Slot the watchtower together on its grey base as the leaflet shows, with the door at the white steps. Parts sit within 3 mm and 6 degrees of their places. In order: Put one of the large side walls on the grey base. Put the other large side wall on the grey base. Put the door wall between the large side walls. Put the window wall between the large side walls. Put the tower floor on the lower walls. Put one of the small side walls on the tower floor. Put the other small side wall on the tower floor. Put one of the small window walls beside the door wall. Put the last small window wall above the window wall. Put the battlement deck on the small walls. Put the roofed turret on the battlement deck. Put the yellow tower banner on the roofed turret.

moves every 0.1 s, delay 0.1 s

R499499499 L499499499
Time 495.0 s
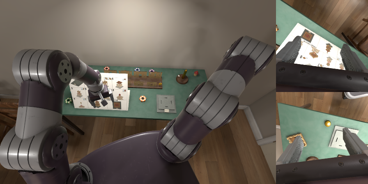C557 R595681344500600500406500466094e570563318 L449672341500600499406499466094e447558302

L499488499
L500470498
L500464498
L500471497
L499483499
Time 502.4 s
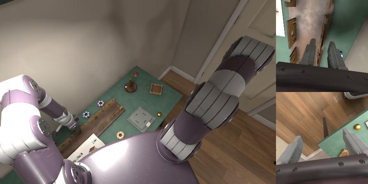C557 R595681344500600500406500466094e570563318 L401717317500600500425500566030e408591307

Re500500501 L500525499e500525500
Re500500502 L500517499e502518497
Re500500502 L500508499e502509498
Le500503500
hold
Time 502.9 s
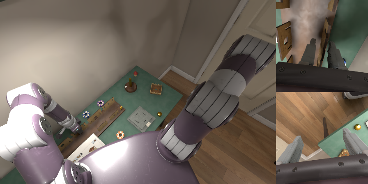C557 R595680344500600500406500466094e571562318 L401725317500600500425500566030e408599307

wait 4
L500499500
hold
hold
hold
L500500499500500500470
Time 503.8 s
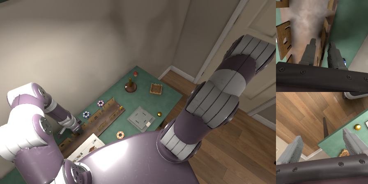C557 R595680344500600500406500466094e571562318 L402725318500600500425500566030e408599307

hold
hold
L499499499
hold
hold
L500486499500499500500
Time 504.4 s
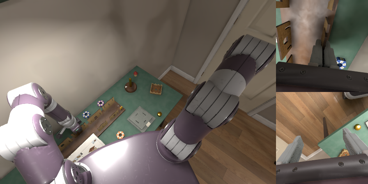C557 R595680344500600500406500466094e571562318 L402725318500600500425500566008e408599307

L500471500500497501500
L502458500500491500500
L506451500500486500500
L512448502500483499500
L519452504499483499500
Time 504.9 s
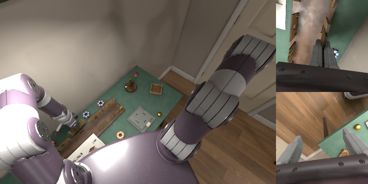C557 R595680344500600500406500466094e571562318 L404703319499600501414499551008e413579303

L530459507499483499500
L539469510500483499500
L547484511500482499500
L551497513500482498500
L552506513500483498500
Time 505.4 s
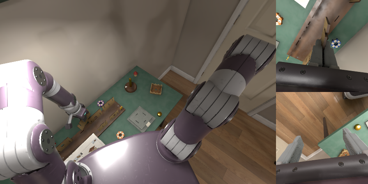C557 R595680344500600500406500466094e570562318 L424691325499600500402499521008e430567303

L552511513500483498500
L552513512500483498500
L551513512500483499500
L551512513501482499500
L551512513501482498500
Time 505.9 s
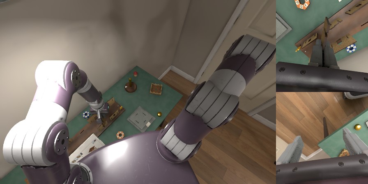C557 R595680344500600500406500466094e570562318 L451697332498600500401498489008e450574309

L552512513501483498500
L552513513500483499500
L552513512500482499500
L552513513501482498500
L551513513501482498500
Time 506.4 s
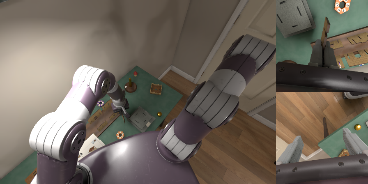C557 R594680344500600500406500466094e570562318 L478704340499600500409499458008e468584311

L550513512500483499500
L551514513500483499500
L549515512501483499500
L545516511501484498500
L539517509501486498500
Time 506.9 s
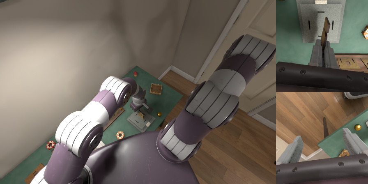C557 R594680344500600500406500466094e570562318 L503712347499600499426499433008e482599311

L526517506501490499500
L514515502501493499500
L505508500
hold
L499500499500500500500
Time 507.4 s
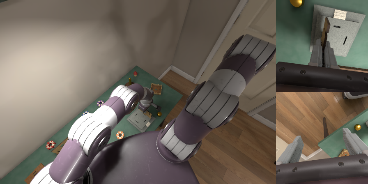C557 R594680344500600500406500466094e570562318 L511718349500600500434500425008e486608311

hold
hold
hold
hold
L498500500
L497502501
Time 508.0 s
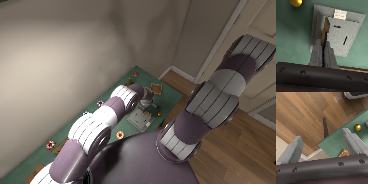C557 R594680344500600500406500466094e570562318 L511719350500600500434500425008e486609311

L497504501500499500500
L497504501
L497504501
L498504501
L499504500
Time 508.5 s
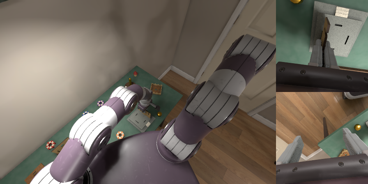C557 R594680344500600500406500466094e570562318 L509721351500600500434499425008e485612312

L500505499
L499507498
L499505498
hold
L499500498
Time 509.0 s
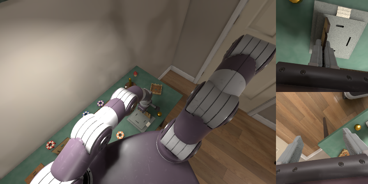C557 R594680344500600500406500466094e570562318 L510724351500600500434500425008e485614312

L499499499500500500500
hold
hold
L499500499500500500510
L499500499500500500503
hold
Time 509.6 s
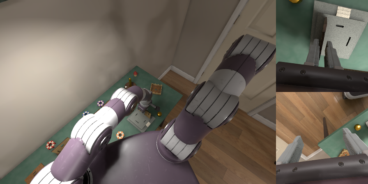C557 R594680344500600500406500466094e570562318 L509724351499600500434499424013e485614312

hold
hold
hold
hold
L500498498
